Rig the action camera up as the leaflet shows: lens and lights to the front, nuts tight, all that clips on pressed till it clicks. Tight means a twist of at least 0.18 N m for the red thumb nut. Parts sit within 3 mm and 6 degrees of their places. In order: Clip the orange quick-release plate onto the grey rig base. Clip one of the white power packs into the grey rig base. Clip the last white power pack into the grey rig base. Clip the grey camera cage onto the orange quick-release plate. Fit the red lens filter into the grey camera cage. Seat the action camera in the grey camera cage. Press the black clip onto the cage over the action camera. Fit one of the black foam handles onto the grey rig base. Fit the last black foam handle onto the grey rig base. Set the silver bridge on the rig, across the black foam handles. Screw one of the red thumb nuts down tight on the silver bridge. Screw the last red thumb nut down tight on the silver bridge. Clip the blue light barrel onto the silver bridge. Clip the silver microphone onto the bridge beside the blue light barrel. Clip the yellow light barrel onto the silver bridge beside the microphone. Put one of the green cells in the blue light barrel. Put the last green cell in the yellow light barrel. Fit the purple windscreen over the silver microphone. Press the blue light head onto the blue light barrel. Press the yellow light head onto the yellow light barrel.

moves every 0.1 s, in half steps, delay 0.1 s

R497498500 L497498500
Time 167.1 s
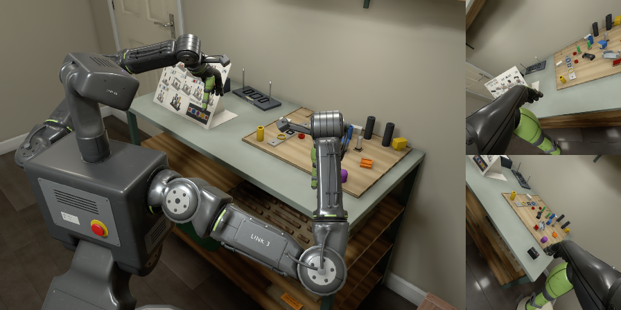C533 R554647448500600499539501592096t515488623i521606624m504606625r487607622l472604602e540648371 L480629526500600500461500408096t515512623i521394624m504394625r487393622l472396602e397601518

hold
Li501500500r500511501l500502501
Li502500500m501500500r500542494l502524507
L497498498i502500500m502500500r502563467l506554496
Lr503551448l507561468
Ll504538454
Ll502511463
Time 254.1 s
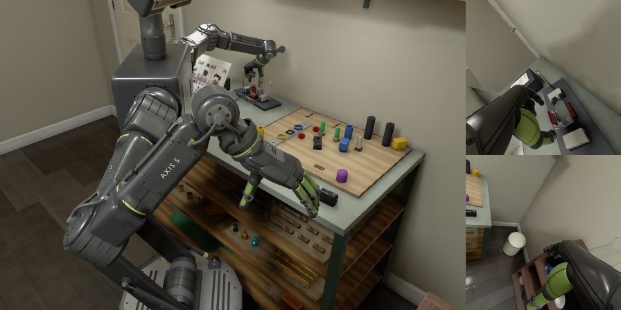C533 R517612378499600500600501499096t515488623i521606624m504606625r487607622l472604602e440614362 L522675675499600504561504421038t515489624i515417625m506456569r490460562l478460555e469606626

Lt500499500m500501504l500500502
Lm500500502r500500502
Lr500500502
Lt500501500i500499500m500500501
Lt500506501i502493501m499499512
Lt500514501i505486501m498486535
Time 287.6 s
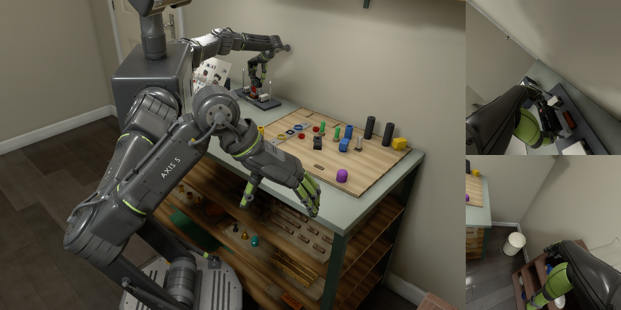C533 R517612378499600500600501499096t515488623i521606624m504606625r487607622l472604602e440614362 L525672684487599494556502417053t515490624i524422625m506422624r490457556l478458551e485609620

L501490497
Lt501472496i499511499m500513497
hold
Lt501473496
hold
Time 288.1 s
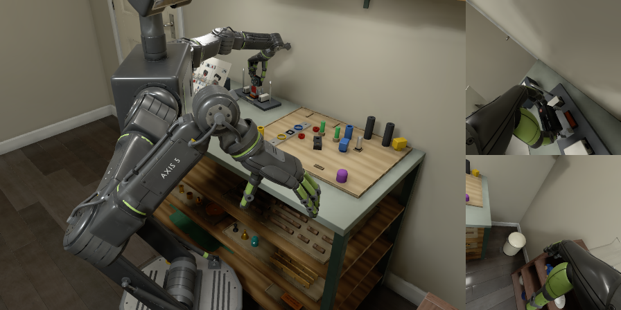C533 R517612378499600500600501499096t515488623i521606624m504606625r487607622l472604602e440614362 L526671683487599494556502417053t515490625i524422626m506422625r490457556l478458551e485608620

L497496499
hold
Lt502472496i499512498
hold
hold
L495504496505502492500t501471495m499514496
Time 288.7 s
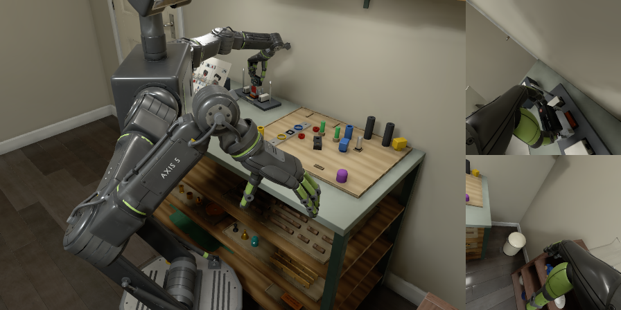C533 R517612378499600500600501499096t515488623i521606624m504606625r487607622l472604602e440614362 L525671683487599494556502417053t516490625i524422626m506422625r490457556l478458551e485608620

L493510493511502484500t501470495i499513498m499515496
L490510492512502481500
L493508493509500485500
L495508496505500492500
L499508498501500497500
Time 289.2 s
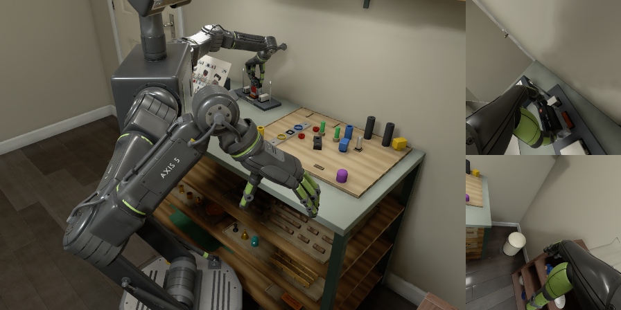C533 R517612378499600500600501499096t515488623i521606624m504606625r487607622l472604602e440614362 L524674682499600501556502417053t516490625i524422626m506422625r490457556l478458551e474607625

L498506497
L497502495498500501500
L499500498495500508500e520496494
L504500502490500514500
L508500505489500516500
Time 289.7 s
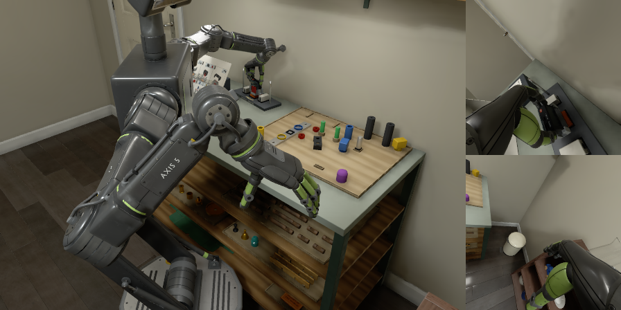C533 R517612378499600500600501499096t515488623i521606624m504606625r487607622l472604602e440614362 L524676682496600499556501417053t516490625i524422626m506422625r490457556l478458551e477607624

L507502503489500516500
L504502502
L501502502
hold
L499498498500500500500
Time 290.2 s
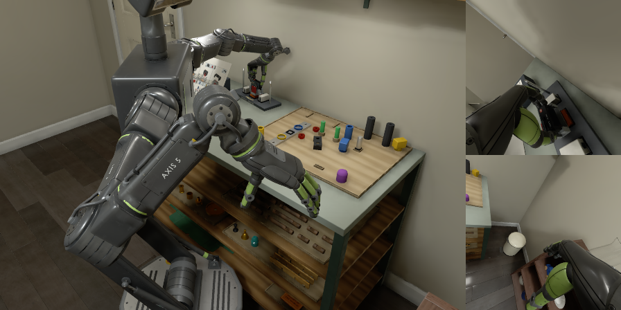C533 R517612378499600500600501499096t515488623i521606624m504606625r487607622l472604602e440614362 L525677683488599493556501417053t516490625i524422626m506422625r490457556l478458551e486609620

hold
L499498498
hold
L499506498
L500514500500502500500
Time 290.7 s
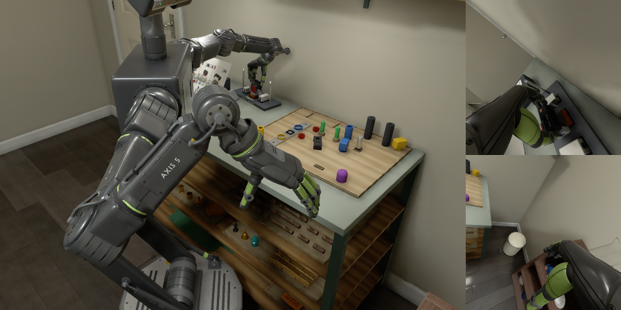C533 R517612378499600500600501499096t515488623i521606624m504606625r487607622l472604602e440614362 L525677683488599493556501417053t516490625i524422626m506422625r490457556l478458551e486610620

L502516499
L502514499501500502500
L502508499
hold
hold
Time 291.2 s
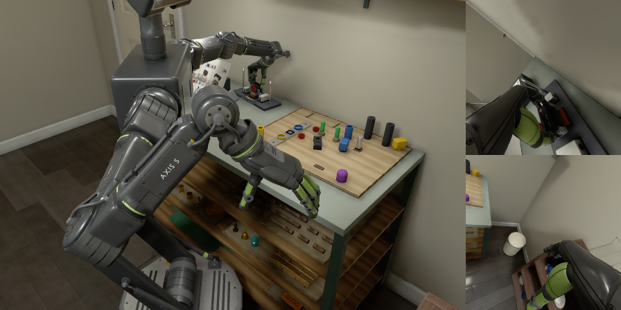C533 R517612378499600500600501499096t515488623i521606624m504606625r487607622l472604602e440614362 L525680683487599494555502417053t516490625i524422626m506422625r490457556l478458551e488612618

hold
L502502499t500484498i499507499m500508498
L502498499t501500500i500500501m500501500
Lt500502500i500498500m500498500
L499496498t500504500i500496500m500496500
L499490498501500497500t500506500i500491499m500492500r500501502l500501501
L499482498503500493500t499504500i500491499m500491500r500502506l500501503
